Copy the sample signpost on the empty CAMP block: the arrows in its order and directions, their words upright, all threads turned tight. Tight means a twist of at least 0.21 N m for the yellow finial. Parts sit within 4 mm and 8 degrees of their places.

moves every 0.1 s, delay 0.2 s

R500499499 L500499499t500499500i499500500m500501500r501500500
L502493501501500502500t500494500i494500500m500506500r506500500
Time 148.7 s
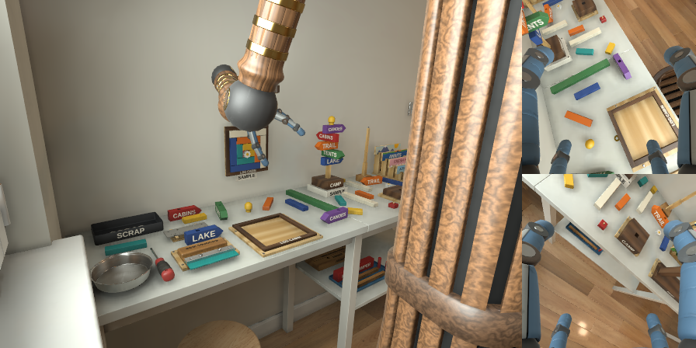C515 R688559520467577554586501551195t500390679i609500679m500609679r391500679e632511415 L520543522564575519564462433195t500610679i610500679m500390679r390500679e500506409

L504483504503499505500t500488500i488500500m500512500r512500500
L507472508505498509500t500489500i488500500m500512500r512500500
L510462511507498513500t500491500i489500500m500511500r511500500
L512455513509498514500t500494500i489500500m500511500r511500500
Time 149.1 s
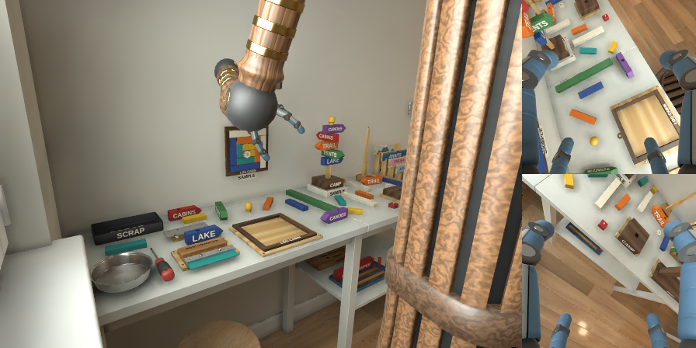C515 R688559520467577554586501551195t500390679i609500679m500609679r391500679e632511415 L521536525558578523568470433178t500599679i598500679m500402679r402500679e501506409

L513452514510497514500t500495500i489500500m500511500r511500500
L512451515510497514500t500495500i489500500m500511500r511500500e487492515
L512451516510498513500t500493500i489500500m500511500r511500500e482489520
L512451516510498512500t500492500i489500500m500511500r511500500e483487523
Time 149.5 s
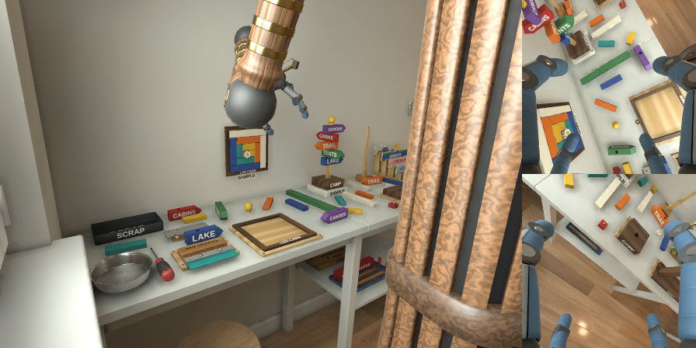C515 R688559520467577554586501551195t500390679i609500679m500609679r391500679e632511415 L526516532538585536575495434157t500591679i585500679m500415679r414500679e498504414

L512451515510498512500t500491500i489500500m500511500r512500500e485486525
L512451515511498511500t500491500i488500500m500512500r512500500e486484527
L512451515511498510500t500491500i488500500m500512500r512500500e486483529
L512451514511498510500t500491500i488500500m500512500r512500500e487480530
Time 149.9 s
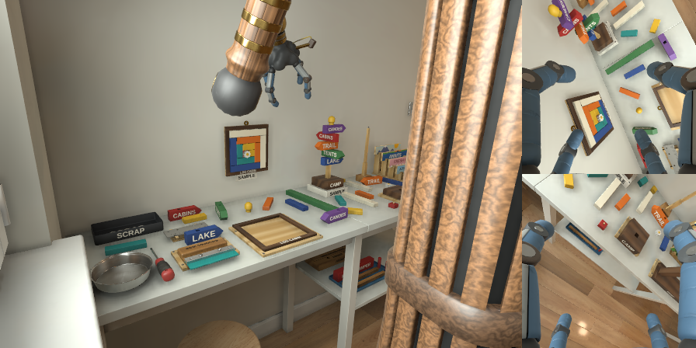C515 R688559520467577554586501551195t500390679i609500679m500609679r391500679e632511415 L531495540521584550575519437133t500580679i572500679m500428679r428500679e491498425

L512452514511498509500t500491500i488500500m500512500r512500500e488479531
L511454514511499508500t500490500i488500500m500512500r512500500e491479530
L510456514511499507500t500488500i488500500m500512500r512500500e493479529
L508463511509499506500t500488500i488500500m500512500r512500500
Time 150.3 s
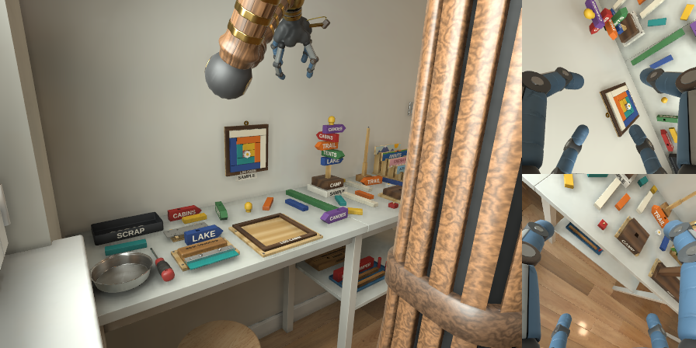C515 R688559520467577554586501551195t500390679i609500679m500609679r391500679e632511415 L535473547508577563573539444107t500569679i558500679m500442679r442500679e486488439

L506474507506500504500t500488500i494500500m500506500r506500500
L503485503504500502500t500487500i495500500m500505500r505500500
Lt500498499i497500499m500503499r503500499
Lt500492498i485500496m500515496r514500496
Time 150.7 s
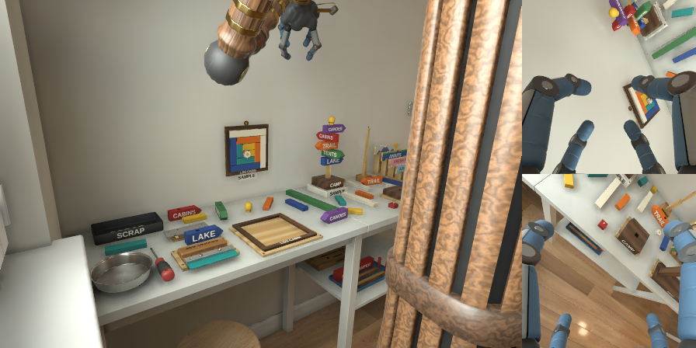C515 R688559520467577554586501551195t500390679i609500679m500609679r391500679e632511415 L538461552502571570571549448081t500553679i548500679m500452679r453500679e484482447

L499499498t500496500i499500500m500501500r501500500
Lt500496501
Lt500501500i504500501m500496501r496500501
Lt500498500i503500501m500497501r497500501
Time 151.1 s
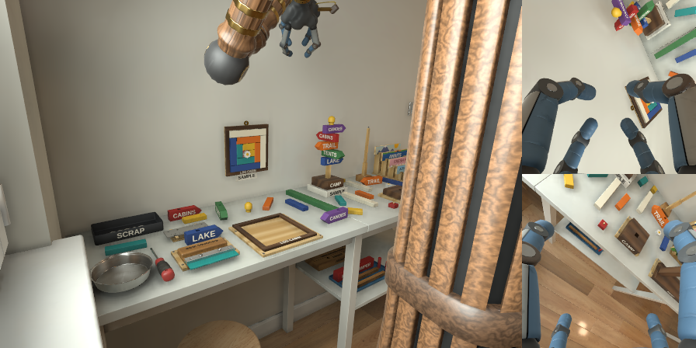C515 R688559520467577554586501551195t500390679i609500679m500609679r391500679e632511415 L538461552502571571571549449070t500547679i543500678m500457678r457500678e484482447

L500499497t500498500
hold
Li501500500m500499500r499500500
L499500498
hold
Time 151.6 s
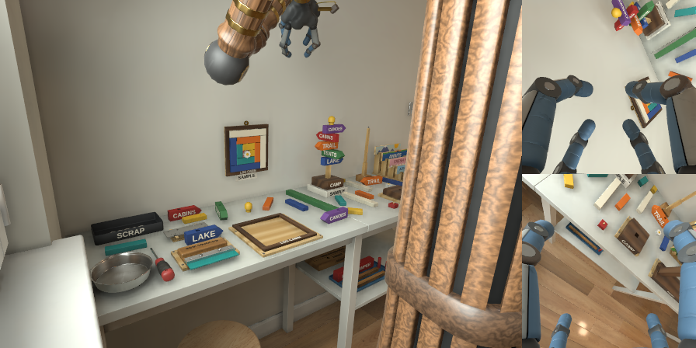C515 R688559520467577554586501551195t500390679i609500679m500609679r391500679e632511415 L538461552502571571571549449071t500546679i545500679m500455679r455500679e484482447

hold
B501496500
B502489500
B504481500
B506474500
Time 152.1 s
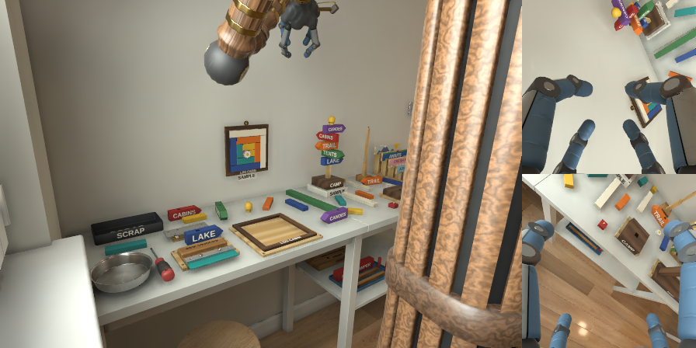C515 R689558520467577554586501551195t500390679i609500679m500609679r391500679e634511416 L538461552502571571571549449072t500546679i546500679m500454679r454500679e486483448

B508467500
B509461499
B509455499
B510451500
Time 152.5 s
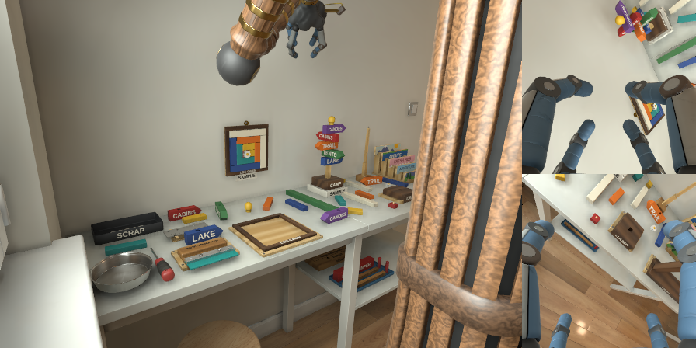C515 R697558526467577554586501551195t500390679i609500679m500609679r391500679e641511422 L547461558503571571571549449072t500546679i546500679m500454679r454500679e494483454

B511447500
B512444499
B513442499
B513440500
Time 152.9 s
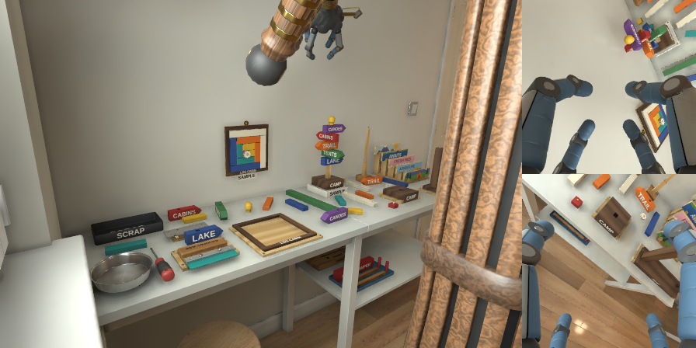C515 R718559540467577554586501550195t500390679i609500679m500609679r391500679e664511438 L568461572503571571570549449072t500546679i546500679m500454679r454500679e517483470

B513439500
B513439499
B513441499
B513443500
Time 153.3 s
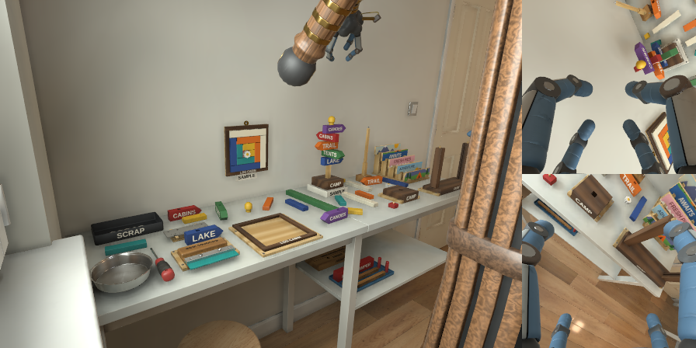C515 R738559554467577554586501550195t500390679i609500679m500609679r391500679e681511449 L587461587503571570570549448072t500546679i546500679m500454679r454500679e533483482

R499499498 B512446500
B511450499
B510455499
B509460500
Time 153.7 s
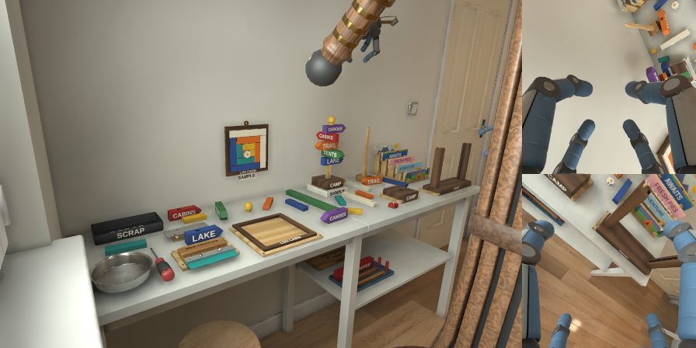C515 R762559571467577554586501550195t500390679i609500679m500609679r391500679e707511467 L612461603503571570570549448072t500546679i546500679m500454679r454500679e559483500

B507466500
B506473500
B504480500
B503486500
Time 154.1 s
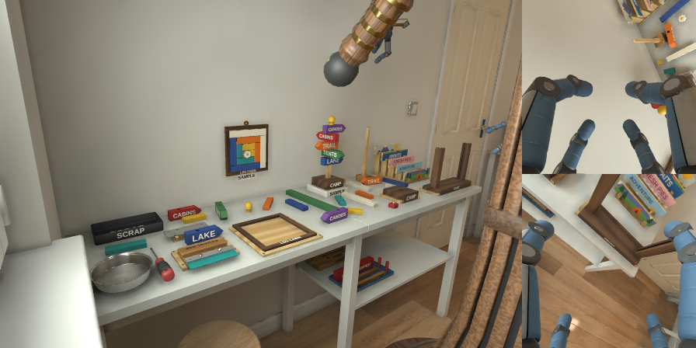C515 R776559581467577554586501550195t500390679i609500679m500609679r391500679e719511476 L626461613503571570570549448072t500546679i546500679m500454679r454500679e572483509

hold
hold
hold
hold
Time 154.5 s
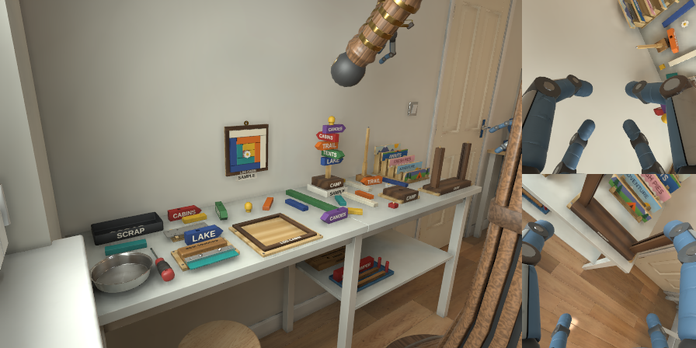C515 R780559583467577554586501550195t500390679i609500679m500609679r391500679e722511478 L630461616503571570570549448072t500546679i546500679m500454679r454500679e575483511

hold
hold
hold
hold
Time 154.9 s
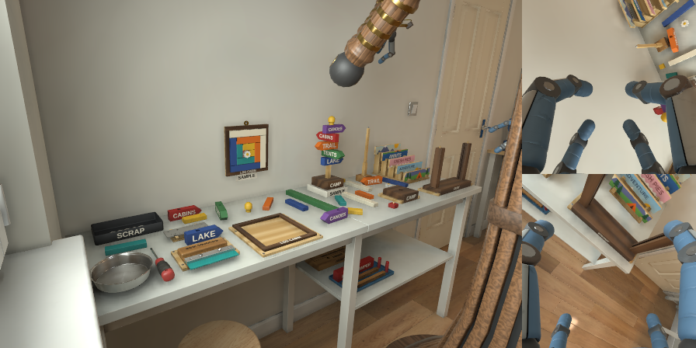C515 R779559583467577554587501550195t500390679i609500679m500609679r391500679e722511479 L629461616503571571570549448072t500546679i546500679m500454679r454500679e575483511

hold
hold
hold
R500501499 L499501498
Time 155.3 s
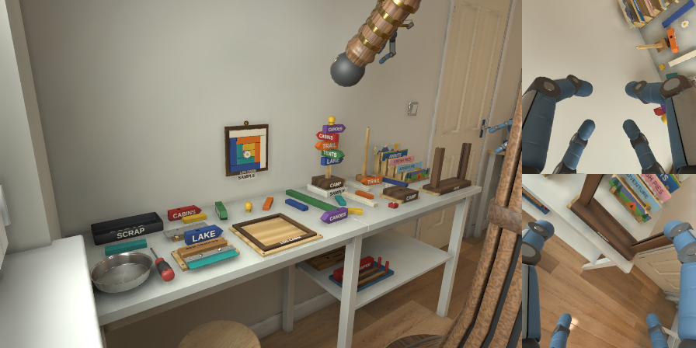C515 R780559583467577554587501550195t500390679i609500679m500609679r391500679e723511479 L630461616503571570570549448072t500546679i546500679m500454679r454500679e575483512

R500505499e500506501 L500505499e500505500
R500510499e500512500 L500510499e500511501
R500514499e500517500 L500514498e500515501
R500518499e500519500 L500518498e500518500
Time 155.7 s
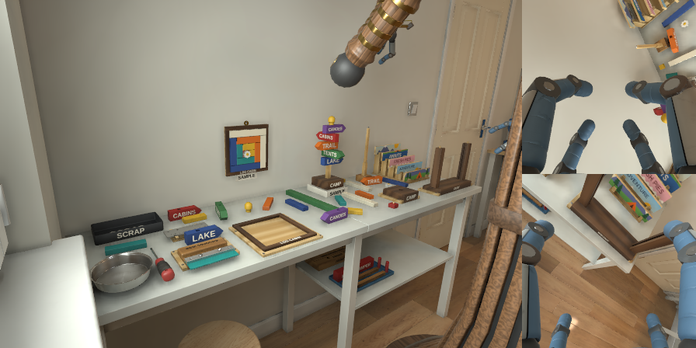C515 R779561583467577554587501550195t500390679i609500679m500609679r391500679e722513479 L629463616503571570570549448072t500546679i546500679m500454679r454500679e575485511

R499522498e500520500 L500522498e500522498
R499524498e500521500 L499524498e501523497
R500523499e500521500 L499523498e501523498
R500522499e501521500 L500522498e501522499
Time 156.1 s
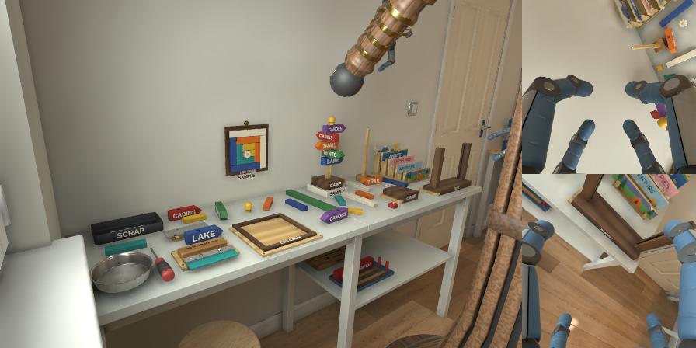C515 R779570583467577554587501550195t500390679i609500679m500609679r391500679e722522479 L629472616503571570570549448072t500546679i546500679m500454679r454500679e575494511

R500520499e500521500 L500520499e500521500
R500518499e500521500 L500518499e499519501
R500519499e500520500 L500519498e499519501
R499519499e500520500 L500519498e500519501
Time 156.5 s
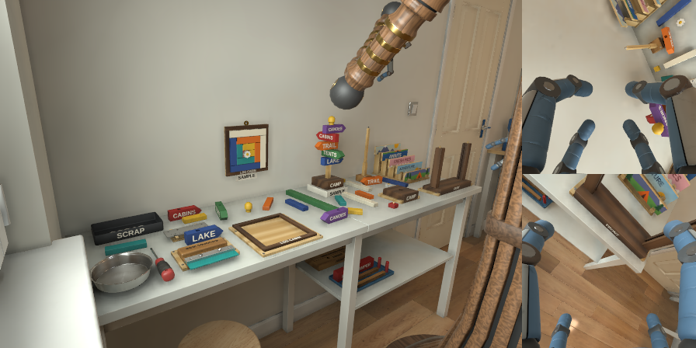C515 R779579583467577554587501550195t500390679i609500679m500609679r391500679e722529478 L629481616503571571570549448072t500546679i546500679m500454679r454500679e576502510

R499519498e500520500 L499519498e500520500
R500519498e500520500 L499518498e500520501
R500520499e500521501 L500520498e500520500
R500519499e500521501 L500519499e499520501
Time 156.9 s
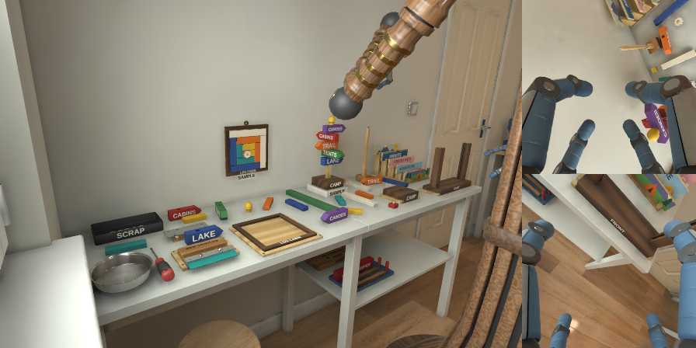C515 R779589583467577554587501550195t500390679i609500679m500609679r391500679e722540478 L629491616503571571570549448072t500546679i546500679m500454679r454500679e576513510

R500519499e501521500 L499520499e500520501
R500520499e501521500 L499520498e500521500
R499520499e500521500 L500520498e500521500
R500520499e500521501 L500519498e500520501
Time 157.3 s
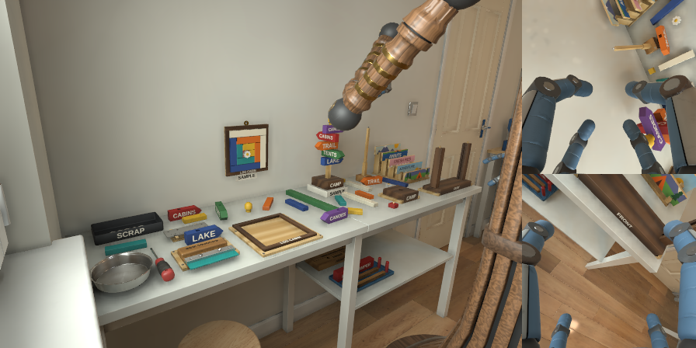C515 R779598583467577554587501550195t500390679i609500679m500609679r391500679e723549478 L629500616503571570570549448072t500546679i546500679m500454679r454500679e575522510

R500519499e500521501 L500519499e500520501
R500519499e500521500 L500520499e500520500
R500520499e500520500 L500520499e499520500
R500520499e500520500 L500520498e500520500
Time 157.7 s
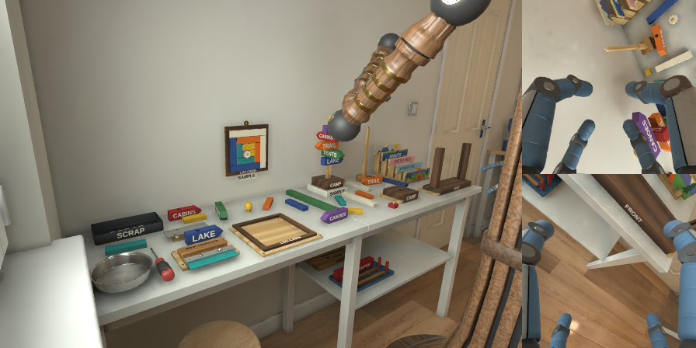C515 R779607583467577554587501550195t500390679i609500679m500609679r391500679e722558479 L629509616503571571570549448072t500546679i546500679m500454679r454500679e576531510

R500519499e500520500 L499519498e500520500
R499518499e500520500 L499518498e500520501
R499516499e500520500 L500516499e499518503
R500513499e500520501 L500513499e498515505
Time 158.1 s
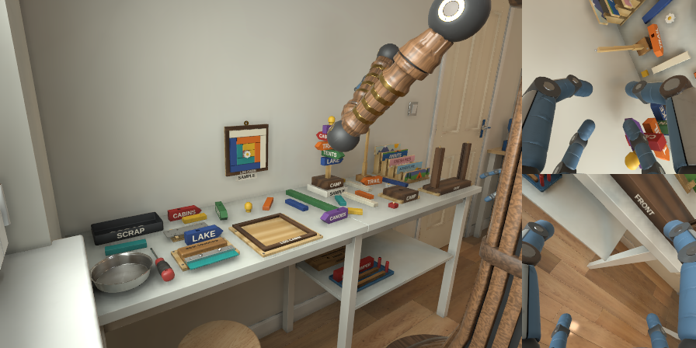C515 R780616583467577555587501550195t500390679i609500679m500609679r391500679e722567479 L629518616503571571570549448072t500546679i546500679m500454679r454500679e575540510

R500508499e501514501 L500508498e498510503
R500503499 L500503498
hold
hold
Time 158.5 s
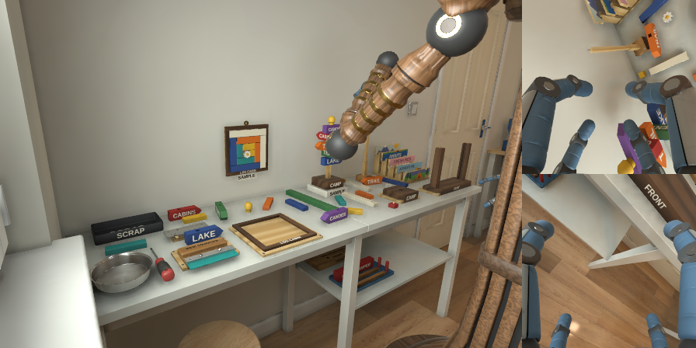C515 R779621583467577554587501550195t500390679i609500679m500609679r391500679e722573479 L629523616503571571570549448072t500546679i546500679m500454679r454500679e575544512

hold
hold
L503503508496501501500t500495500i495500500m500505500r505500500
L507505518491502502500t500490500i490500500m500510500r510500500
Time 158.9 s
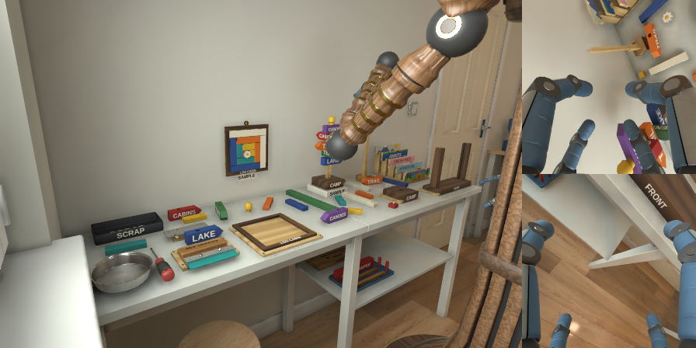C515 R779621583467577554587501550195t500390679i609500679m500609679r391500679e723573479 L629523616503571571570549448072t500546679i546500679m500454679r454500679e575544512

L512507528486503503500t500496499i494500498m500506498r506500498
L515509536482503503500t500487495i481500493m500519493r519500493
L516509539481504503500t500496500i497500500m500503500r503500500
L516509538481505503500t500494499i492500498m500508498r508500498
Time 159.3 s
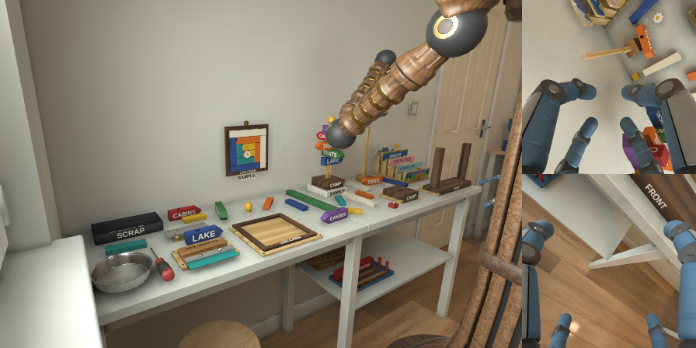C515 R779621583467577554587501550195t500390679i609500679m500609679r391500679e723573479 L634527627502584555566540437053t500537677i535500677m500465677r465500677e578532528

L514508535483504502500t500505503i507500504m500493504r493500504e522457540
L512507531485503502500t500499500i499500500m500501500r501500500
L511507529486504502500t500491496i487500495m500513495r513500495
L511507526487504501500t500500501i501500500m500499500r499500500
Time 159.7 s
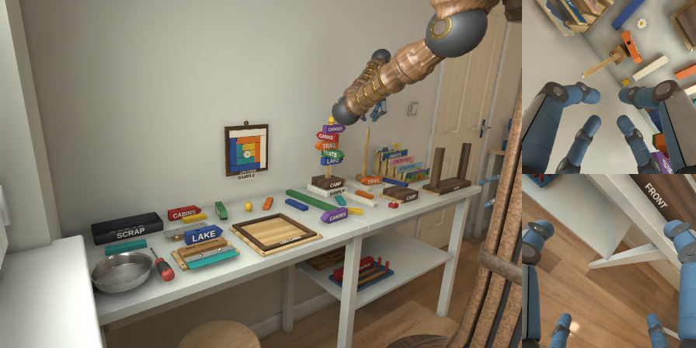C515 R780621583467577554587501550195t500390679i609500679m500609679r391500679e722573479 L640531641501595532561525425047t500534678i533500677m500467677r467500677e585517542

L509506523489503500500i505500503m500495503r495500503
L507505521490503501500i509500504m500491504
L506505519491502501500
L506504516492502501500t500501500
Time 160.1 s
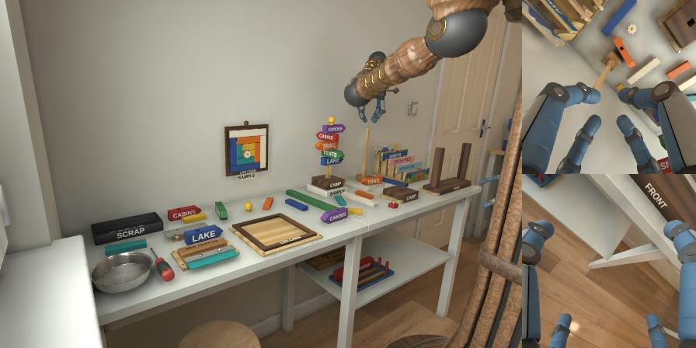C515 R780621583467577554587501550195t500390679i609500679m500609679r391500679e722573478 L645535653500600510556508418048t500534679i533500679m500467679r467500679e602497556

L505504513494502500500i501500500m500499500r499500500
L502502507497501500500
L499500501
hold
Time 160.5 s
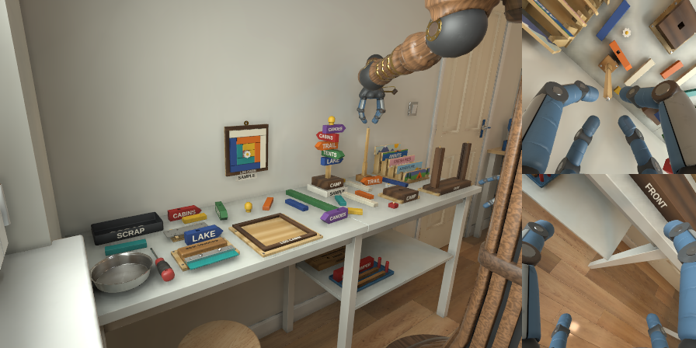C515 R780621583467577554587501550195t500390679i609500679m500609679r391500679e722573478 L648537659500600499554499416050t500535679i534500679m500465679r465500679e616483561

hold
hold
hold
L500509498t500495500i495500500m500505500r506500500
